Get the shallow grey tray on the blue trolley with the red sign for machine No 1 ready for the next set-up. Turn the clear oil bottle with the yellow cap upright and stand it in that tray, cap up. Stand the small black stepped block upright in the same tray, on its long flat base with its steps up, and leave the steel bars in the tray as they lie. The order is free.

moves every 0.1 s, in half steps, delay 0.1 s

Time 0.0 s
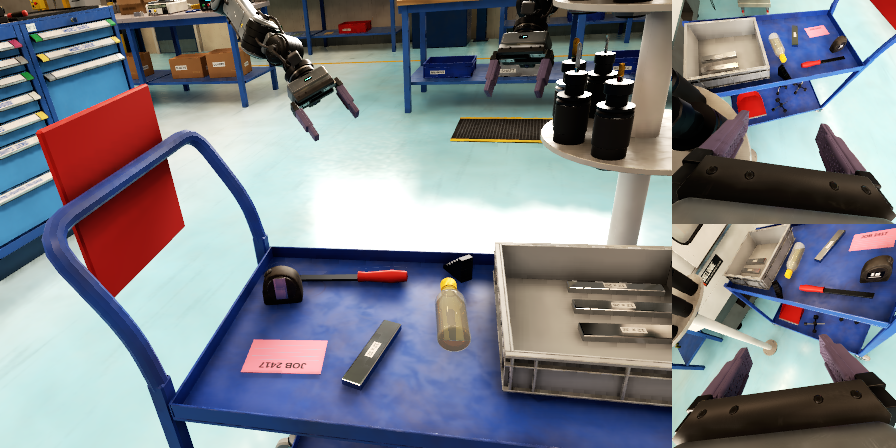C528 R494584521549568445413530461094e428521627 L586575517462572442419505559094e672477564

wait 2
L495504503504496502500
L491508509509488506500
L485512513512480511500
L478516518516474513500
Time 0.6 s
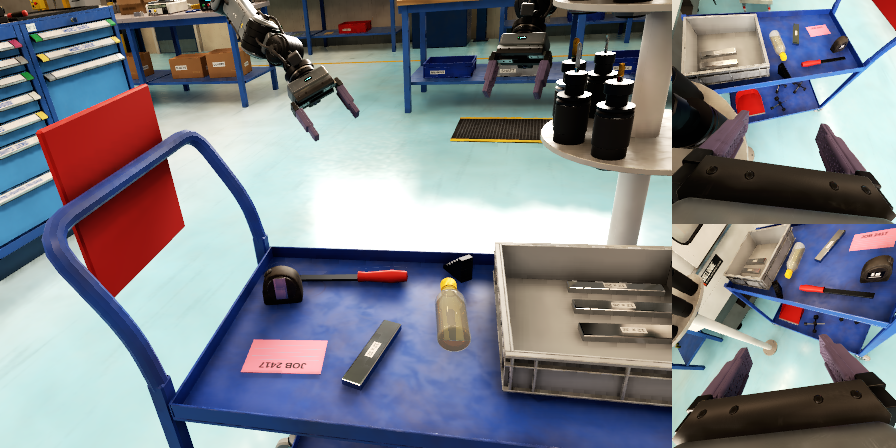C528 R494584521549568445413530461094e428521627 L585576517463573443417501556094e672479565

L469518522522470517500e481544553
L458518524525464519500e475552562
L449518529529460521500e467558560
L439516531532458524500e459560560
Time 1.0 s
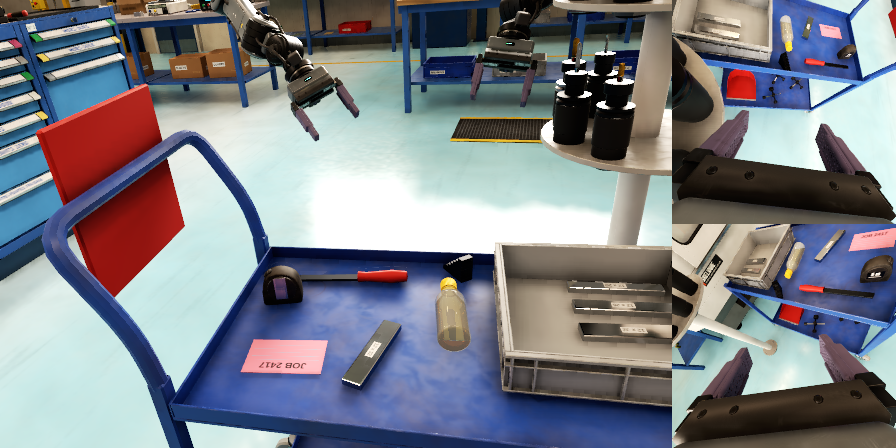C528 R494584521549568445413530461094e428521627 L579579522467577446407483534094e667488576

L432512528533458526500e451560562
L424506527533458526500e444562559
L420498525531460527500e436560555
L417492522531462527500e434554552
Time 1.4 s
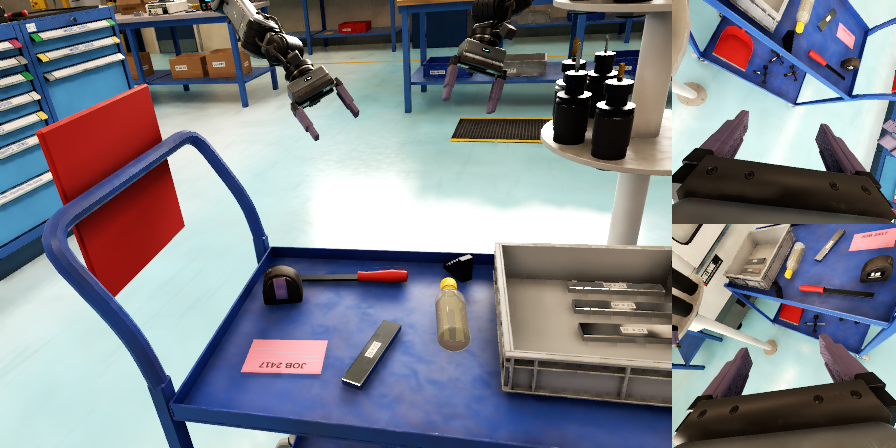C528 R494584521549568445413530461094e428521627 L564582528467583455408462496094e656502590

L421488519529466524500e432548543
L424484514527470520500e434544534
L432482511524474520500e438536529
L444482508519478516500e446528524
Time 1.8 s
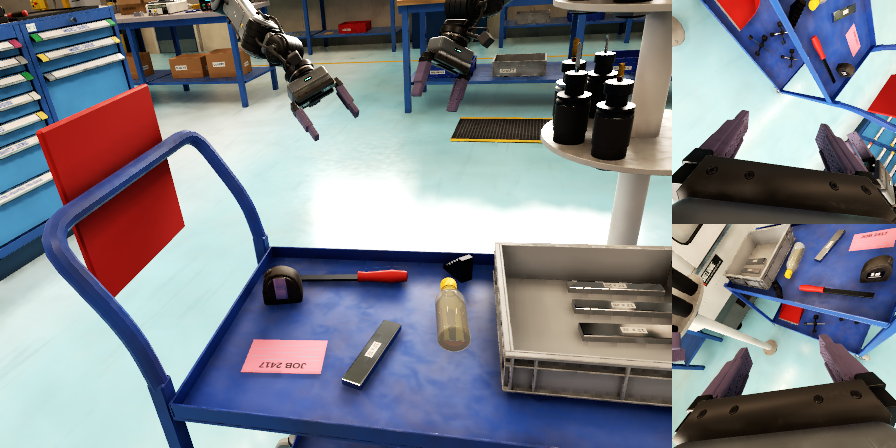C528 R494584521549568445413530461094e428521627 L546580532462585464421450463094e641513600

L457484506515484511500e458520517
L469488505511490509500
L483492500506494505500
hold
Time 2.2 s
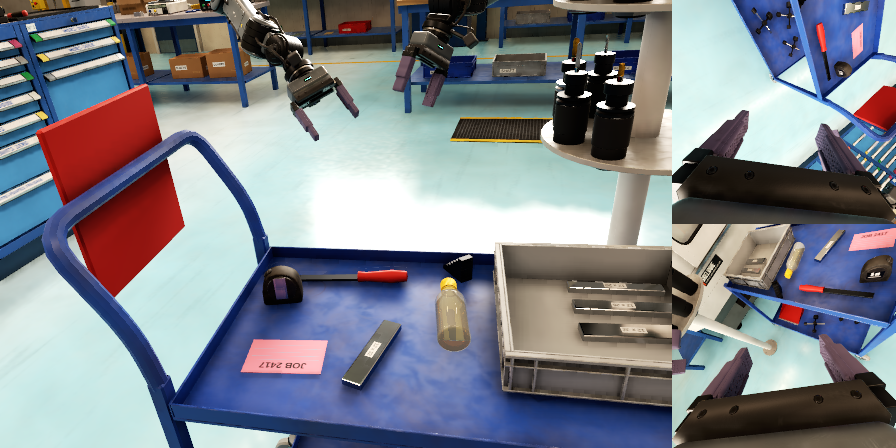C528 R494584521549568445413530461094e428521627 L536576533458586469432448448094e632518604

L498500501
hold
hold
B500500499
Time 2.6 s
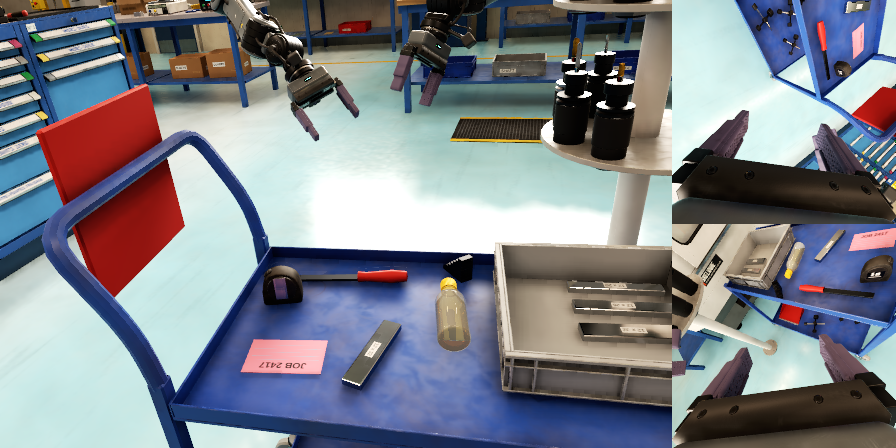C528 R494584521549568445413530461094e428521627 L535576533458586470433448446094e631518604

B500497490
B500493475
B500489458
B499486446
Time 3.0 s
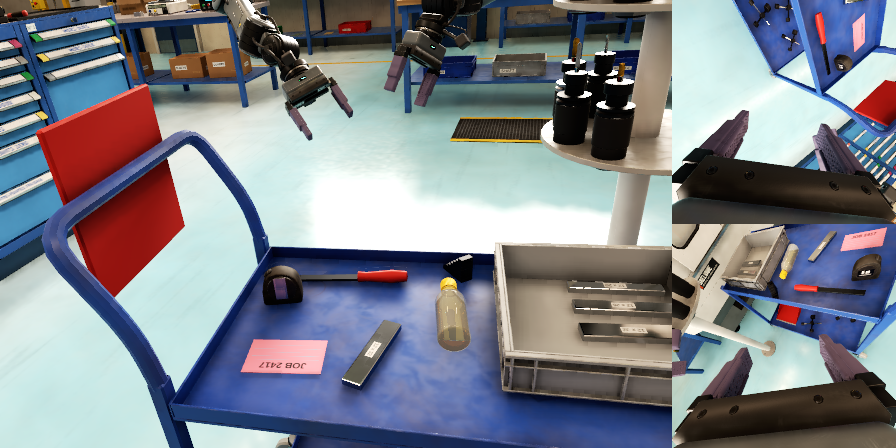C528 R488584524546568442411530465094e428521631 L530576534456586472431448450094e630518601

B499484437
L501500502 B499483433
B499483434
B499484439
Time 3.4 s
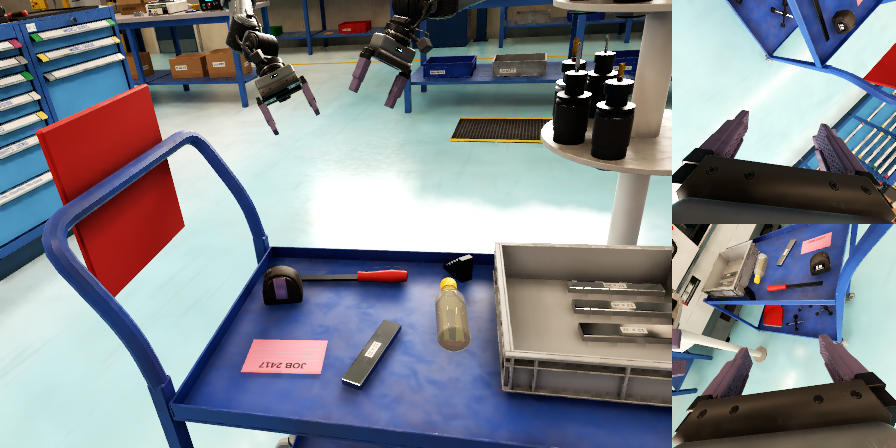C528 R468584538534568435406530483094e430521653 L511576540452586481422448464094e622518587

B500487448
B500491461
B500495478
hold
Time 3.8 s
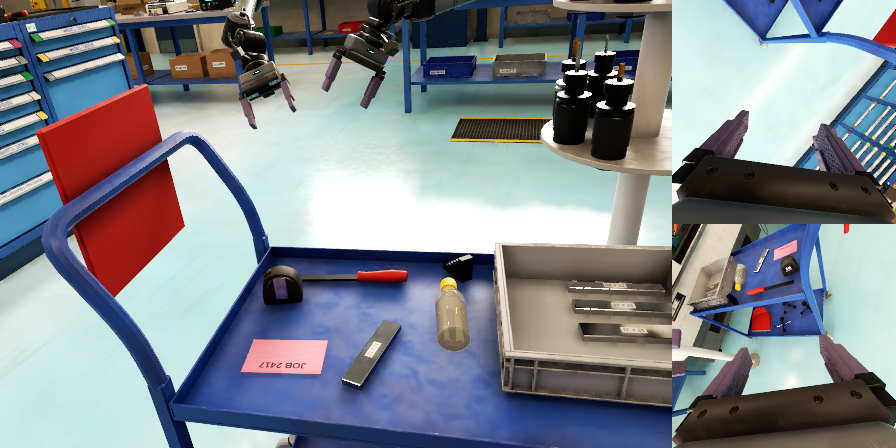C528 R455584550524568430405530496094e434521672 L498576546450586488418448476094e614518575

hold
hold
hold
hold
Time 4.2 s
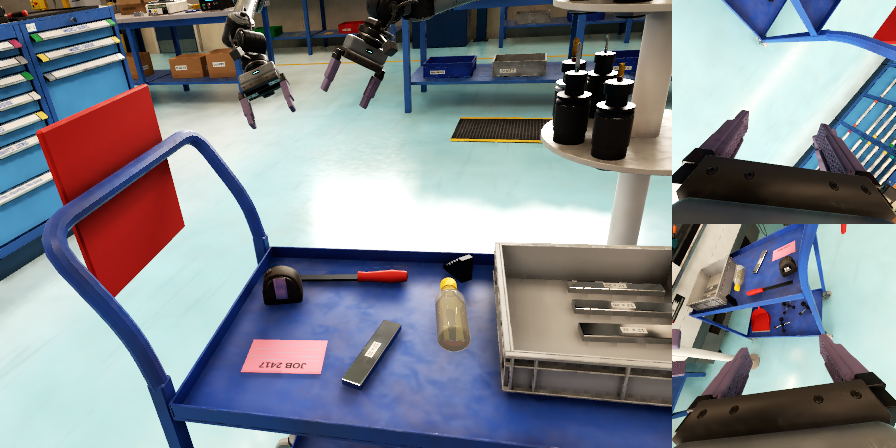C528 R455584550524568430405530497094e435521673 L498576546450586488418448476094e613518575

L509504479502496499462
L520508456504488499500
L531510439513472498500
L535512431522454497500e479508529
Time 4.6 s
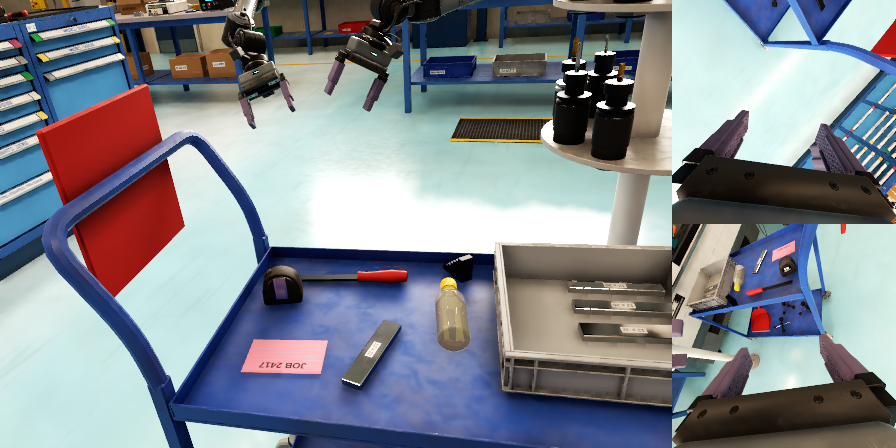C528 R455584550524568430405530497094e435521673 L501577540451586487420449469094e614518574

L535512431527442496500e459516546
L534512437527436496500e444520552
L531512439525434497500e432524553
L531510439525432497500e418524550
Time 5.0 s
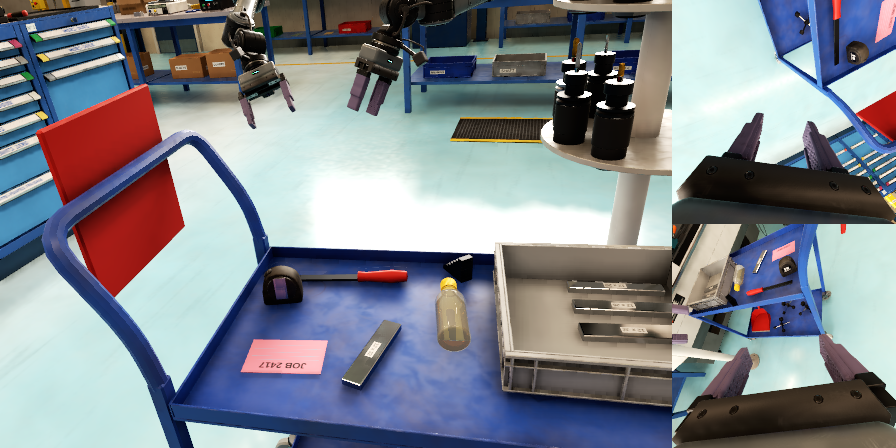C528 R455584550524568430405530497094e435521673 L509580525459590484442461428056e606521583

L532510441522432497500e413522544
L531510439520432498500e415518533
L531510439519432499500e427518517
L531508439516430498500e447514501
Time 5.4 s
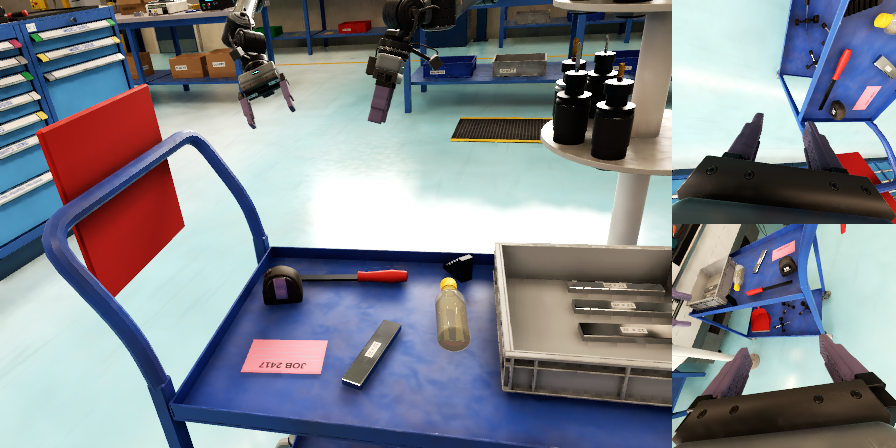C528 R455584551524568430405530497094e435521673 L516582512469593481486476404056e587526592

L532510438513430498500
L533510440512430499500
L532508438510430500500
L531508439508430501500
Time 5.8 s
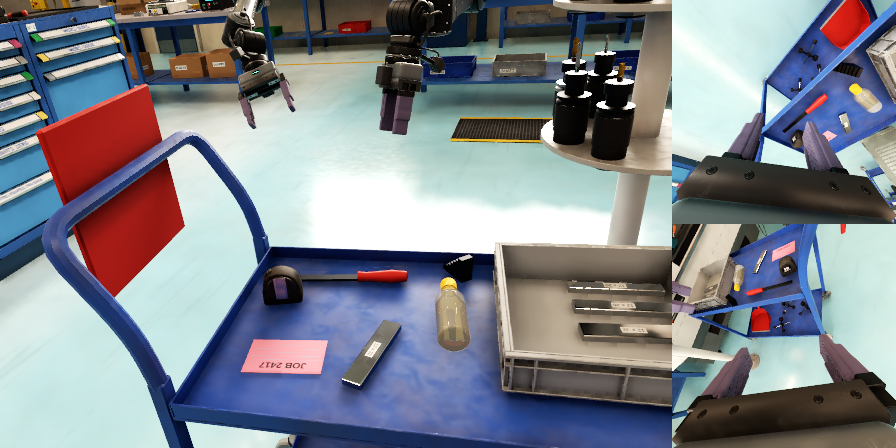C528 R455584550524568430405530497094e435521673 L523584499480596478538487408056e578529590

L532508441507430503500
L533508440504428502500
L532510441502428503500
L532508441500430503500
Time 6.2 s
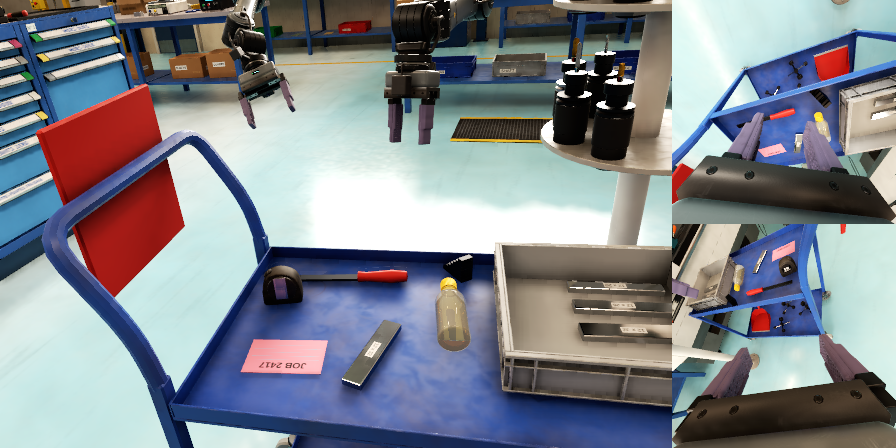C528 R455584551524568430405530497094e435521673 L530586486491596475580492441056e579532580

L532508441500430503500
L531508439498430504500
L531510439495430506500
L533510440493432505500
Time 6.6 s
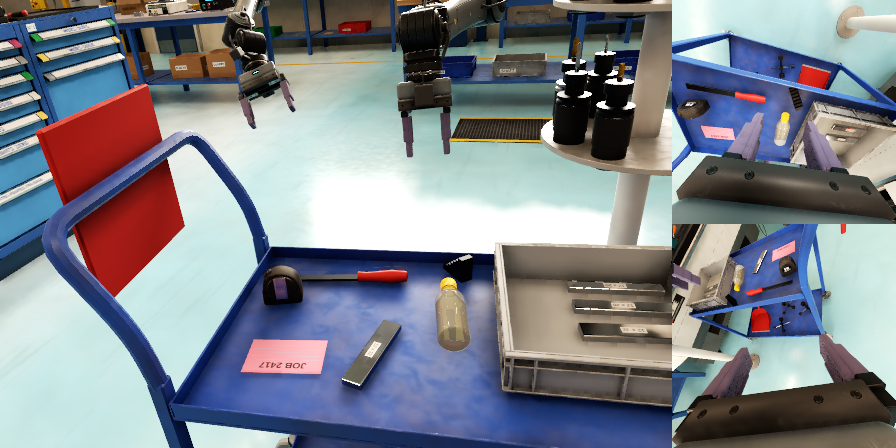C528 R455584550524568430405530497094e435521673 L537589473502596473599495491056e582534567

L536510433493436505500
L536510426493446505500
L532508434495466503500
L524508451496486501500
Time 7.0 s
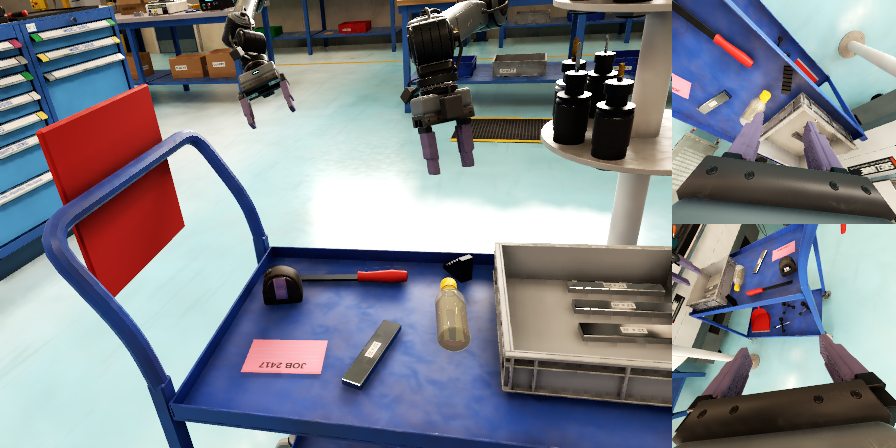C528 R455584550524568430405530497094e435521673 L545591458511595471594500535056e579535554

L514506475497496500500
hold
hold
hold
hold
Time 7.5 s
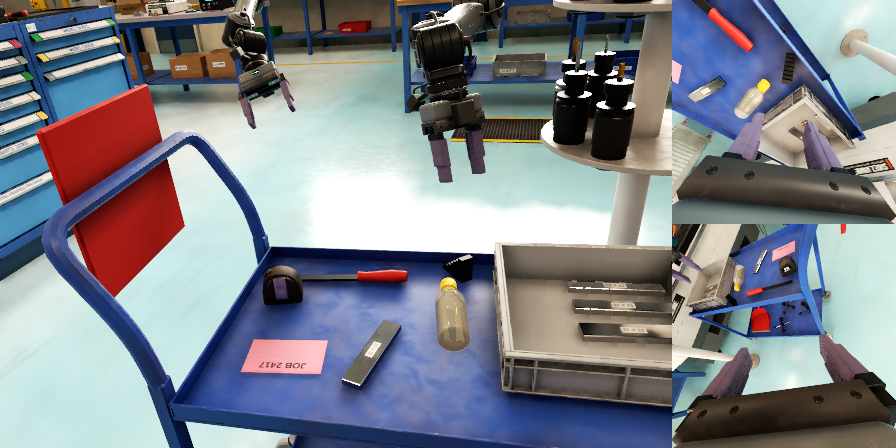C528 R455584550524568430405530497094e435521673 L547592453512595470592500539056e576535551

R500508500e500508500 L500506500e502508499
R500520500e500520500 L500520500e502520499
R500534500e500534500 L500534500e500534500
R500544500e502542499 L500544500e497540500
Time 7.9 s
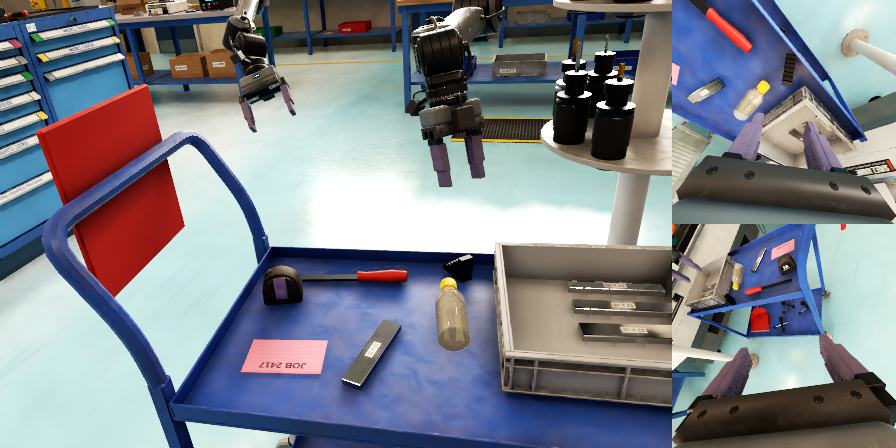C528 R455588550524568430405530497094e435523673 L547595453512595470592500538056e576537551

R500550500e502544499 L500550500e496542501
R500548500e502542499 L500548500e496542501
R500542500e500542500 L500544500e498542501
R500540500e500542500 L500540500e502542499
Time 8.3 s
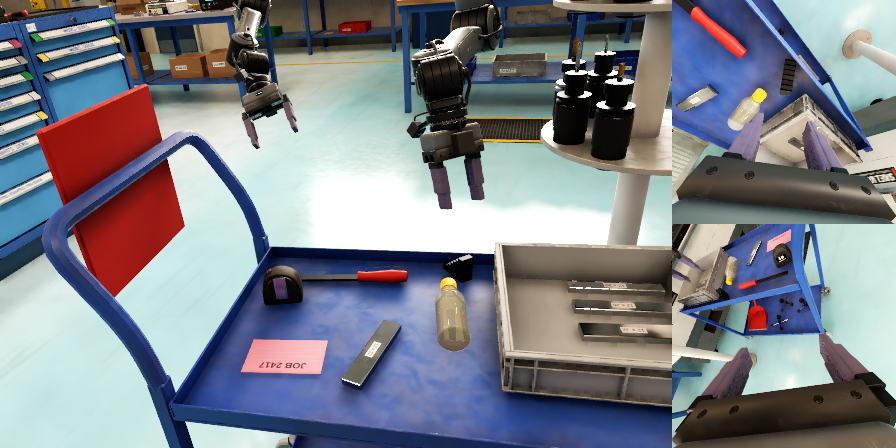C528 R455598550524568430405530497094e435532673 L547606453512595470592500538056e575546551

R500542500e500542500 L500542500e502542499
R500540500e500540500 L500540500e502542499
R500538500e500540500 L500538500e500540500
R500540500e500540500 L500540500e500540500
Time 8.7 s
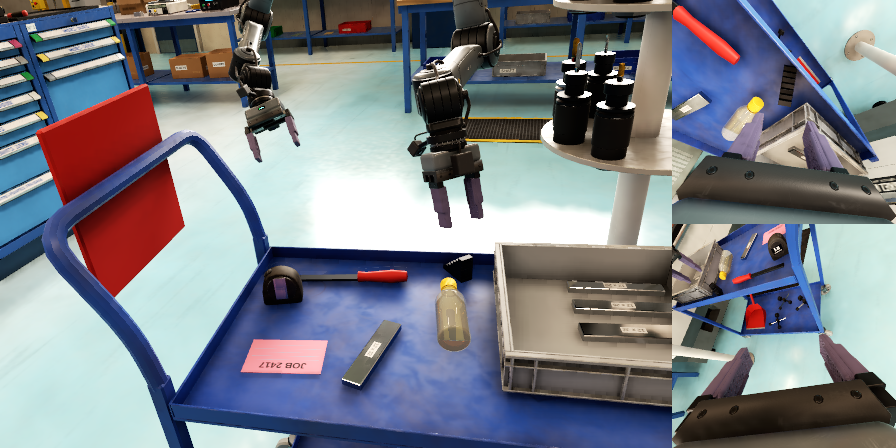C528 R455607550524568430405530497094e435541673 L547615453512595470592500538056e575556551

R500542500e500540500 L498540501e500540500
R500536500e498540501 L500536500e502540499
R500526500e497538502 L500526500e505540497
L500512500e505524497
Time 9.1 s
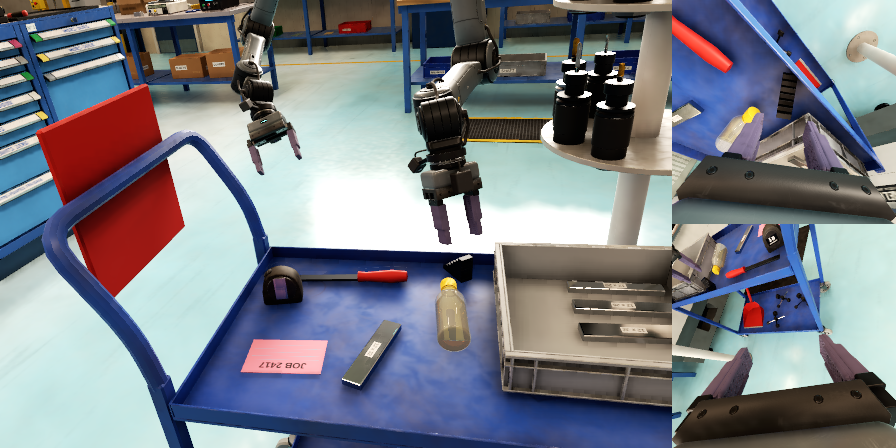C528 R455616550524568430405530497094e435550673 L547623453512595470592500538056e575565551

Le502506499
hold
hold
R500502500 L500502500
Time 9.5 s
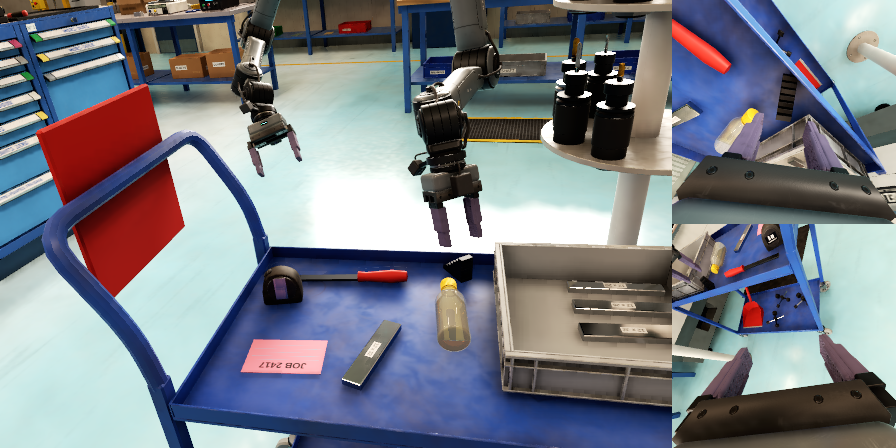C528 R455616550524568430405530497094e435553673 L547624453512595470592500538056e576568551

hold
L502514499
L503530498501498502500
L505540497
L502540496
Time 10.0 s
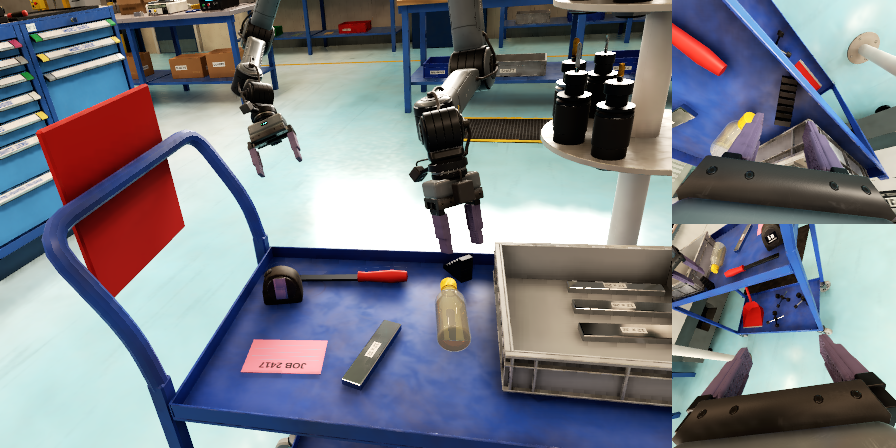C528 R455616550524568430405530497094e435553673 L548628453512595471592500539056e574568551

L504536495
L504532495
L502530496
L500526497
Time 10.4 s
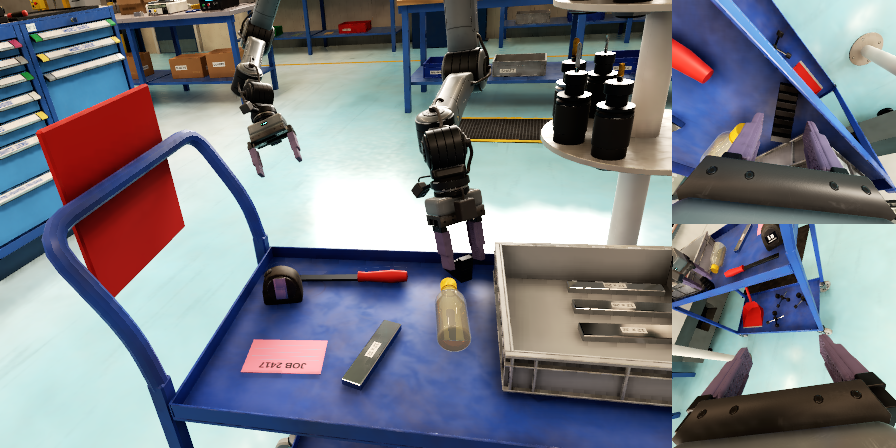C528 R455616550524568430405530497094e435553673 L548636452512595471592500539056e570568551

L500520497
L502514499
L502508499
hold
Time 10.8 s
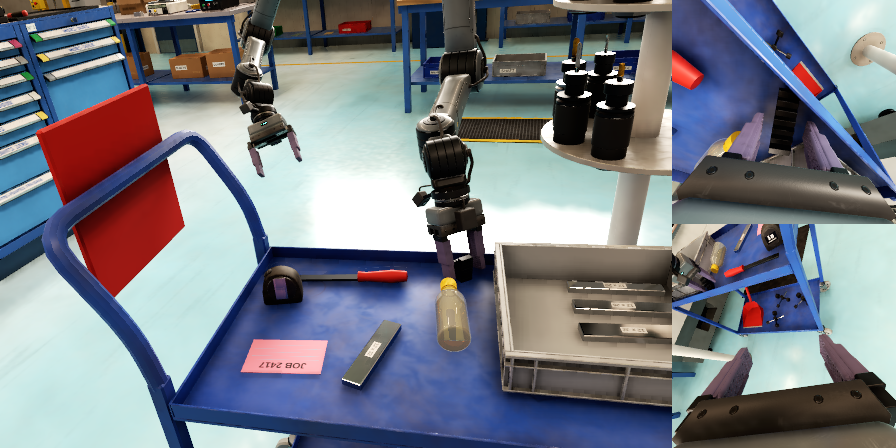C528 R455616550524568430405530497094e435553673 L549640451512595471592500539056e568568551

hold
L498500501502500499460
L500500500502500499460
L500500500500500500460
